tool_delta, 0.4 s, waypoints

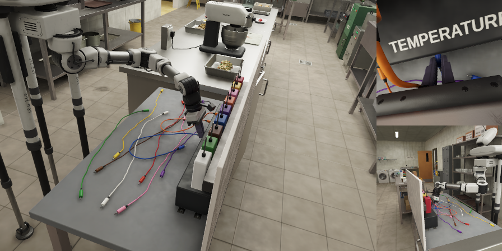R 116 671 970, 34 94 -11, -33 1 -94, 10. Base. Camera 717, 5 55 84, 100 -9 0

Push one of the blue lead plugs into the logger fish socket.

R499500500500500499513 B500500500
